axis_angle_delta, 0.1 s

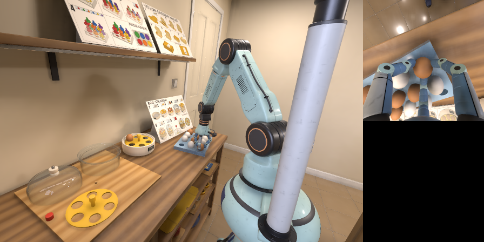R 335 -273 48, 1 -1 -100, 77 64 0, 36, tips 0 -27 146, 22 13 146, -22 13 146. Base. Camera 21 619 540, 43 -83 -34, -87 -49 8

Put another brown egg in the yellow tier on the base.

position: 0.0 0.1 1.1; gripper: 2.1; thumb: 0.0 0.8 -0.2; index: -1.0 -0.6 -0.4; middle: 0.9 -0.5 -0.4
base: 0.0 0.0 0.0
